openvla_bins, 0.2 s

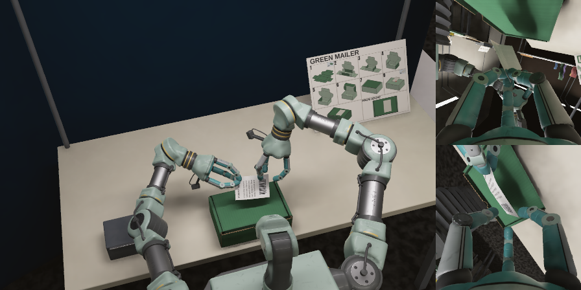R 159 94 1612, -21 82 53, 76 -20 61, 40, tips 0 -28 146, 24 14 147, -24 14 146. L 61 113 1620, 92 38 2, 0 -5 100, 0, tips 0 6 145, 5 -4 145, -5 -4 146. Base. Camera 1409, -4 -71 -70

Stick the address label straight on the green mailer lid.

125 135 134 128 128 128 72 128 128 128 128 128 128 128 128 128 128 128 128 128 128 128 61 128 128 128 128 128 128 128 128 128 128 128 128
